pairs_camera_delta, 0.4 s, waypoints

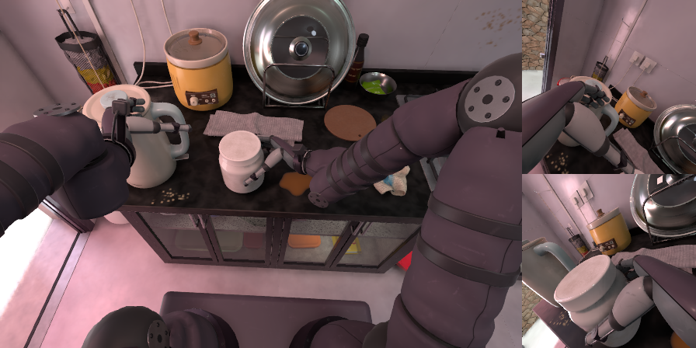R -42 -30 742, -88 36 30, -12 -80 58, 112, tips 15 -20 139, 21 106 140, 4 107 141, -12 104 136, -28 101 120. L -205 -120 569, 47 -32 82, 84 44 -31, 114, tips 15 24 137, 21 -109 141, 4 -109 141, -13 -110 136, -28 -111 118. Camera 1466, 0 -59 -81

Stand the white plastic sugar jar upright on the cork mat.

R: position x=+66 y=-53 z=-7 rotation rx=+0.0 ry=+5.6 rz=+8.0 grip=-14 thumb thumb_x=+0 thumb_y=+43 thumb_z=+6 index index_x=-1 index_y=-34 index_z=+0 middle middle_x=+0 middle_y=-18 middle_z=+0 ring ring_x=+0 ring_y=-7 ring_z=+1 little little_x=+0 little_y=+0 little_z=+0 | L: position x=+0 y=+0 z=+0 rotation rx=+0.1 ry=+0.0 rz=+0.0
